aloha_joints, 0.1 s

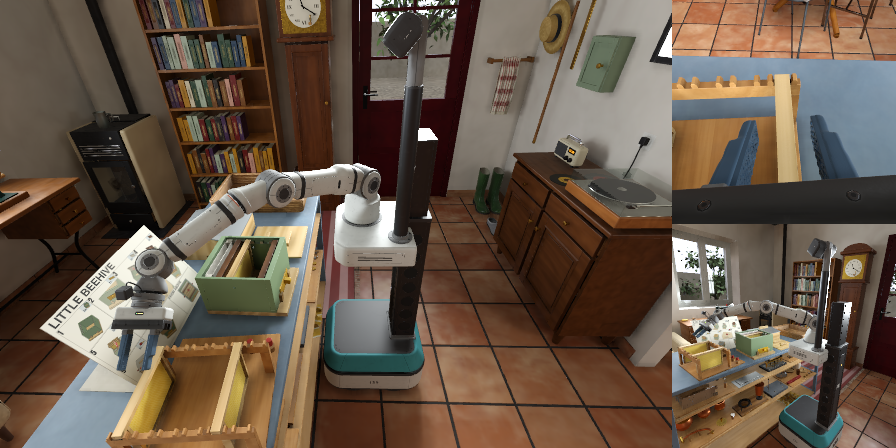R joints -45 68 39 56 44 97, 586 715 1024, -1 81 -59, 99 7 8, 42. Torso joints 545. Base. Camera 106 1107 1647, 5 -83 -55, -100 -3 -4
[-0.791, 1.195, 0.673, 0.973, 0.771, 1.697, 0.38, 0.545, 0.000, 0.000, 0.000]

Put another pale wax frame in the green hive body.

[-0.795, 1.243, 0.632, 0.984, 0.759, 1.686, 0.38, 0.545, 0.000, 0.000, 0.000]
